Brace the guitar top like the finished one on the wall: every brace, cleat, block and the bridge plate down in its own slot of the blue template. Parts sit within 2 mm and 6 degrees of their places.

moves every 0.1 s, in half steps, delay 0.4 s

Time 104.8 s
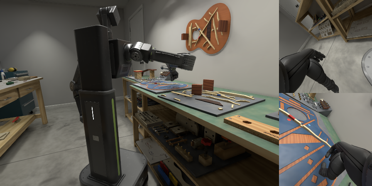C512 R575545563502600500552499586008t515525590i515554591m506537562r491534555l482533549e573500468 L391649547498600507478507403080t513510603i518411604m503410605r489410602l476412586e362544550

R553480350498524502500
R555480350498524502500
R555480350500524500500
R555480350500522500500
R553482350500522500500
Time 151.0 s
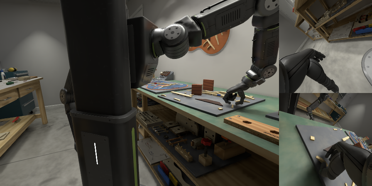C512 R616558420500600500420500560008t515525591i515554592m506537562r492534556l482533550e604453381 L425649449498600507480507402080t513510603i518411604m503410605r489410602l476412586e396544451

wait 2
Rt500504500i501495500
hold
Rt500504500i501495500
Ri500495500
Ri500495500
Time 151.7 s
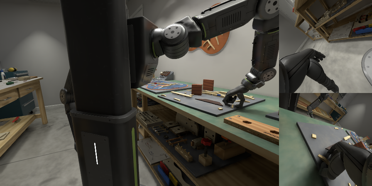C512 R616560420500600500420500560008t515525591i515554592m506537562r492534556l482533550e605456381 L425649449498600507480507402080t513510603i518411604m503410605r489410602l476412586e396544451

Rt500502500i500495500
Rt500499500i500499500
Rt500502498i500498498m500500499r500500499l500500499
Rt501504497i501497497m500500497r500500497l500500498
Rl501500498
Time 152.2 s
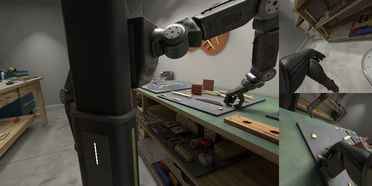C512 R616560420500600500420500560000t515529591i515547592m506537562r492534556l482533550e605456381 L425649449498600507480507402080t513510603i518411604m503410605r489410602l476412586e396544451

Ri501496499m500500497l501500498
Rt500504499m500500497r500500498l501500498
Rr500500498
Ri500496498m500500497r500500498l500500498
hold
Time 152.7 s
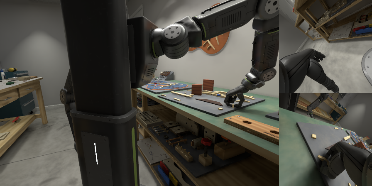C512 R616560420500600500420500560000t515530590i516546591m506537560r492534553l482533549e605456381 L425649449498600507480507402080t513510603i518411604m503410605r489410602l476412586e396544451

Rm500500498r500500498l500500498
R498496500
R496480498
R492464495502494500500
R477458490502476500500
